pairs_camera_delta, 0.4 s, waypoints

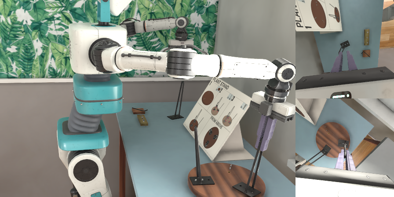R 370 153 1099, -11 92 39, 60 37 -71, 8. L 174 -157 1861, -3 96 29, -98 3 -21, 18. Base. Camera 666, 3 -96 -29

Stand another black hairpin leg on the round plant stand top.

R: position x=+0 y=+6 z=+2 rotation rx=+0.1 ry=+0.0 rz=+0.0 grip=-8 | L: position x=+0 y=+0 z=+0 | base forward=+0 left=+0 turn_left=+0.0
